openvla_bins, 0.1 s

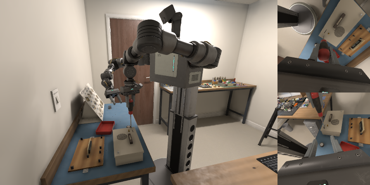R -159 73 923, 51 70 -51, -80 17 -57, 44. L -52 78 778, 1 97 26, -83 15 -54, 29. Base. Camera 518, 0 -96 -27

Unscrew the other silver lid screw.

128 128 128 128 128 128 103 128 128 128 128 128 128 0 128 128 128
